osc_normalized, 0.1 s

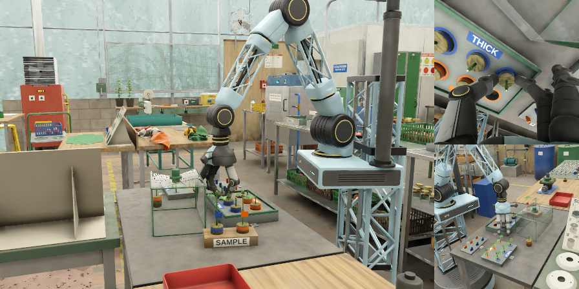R 518 198 57, -2 -1 -100, 73 -69 -1, 30, tips 0 -28 176, 30 99 175, 0 25 178, -30 95 176. Base. Camera 549 1517 451, -1 -99 -16, -100 1 -1

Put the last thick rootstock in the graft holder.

[-0.005, -0.003, -0.008, 0.000, 0.000, 0.000, 0.79, 0.000, -0.025, 0.006, 0.000, 0.000, 0.000, 0.000, 0.037, 0.012, 0.000, 0.000, 0.000, 0.000, 0.000, 0.000]
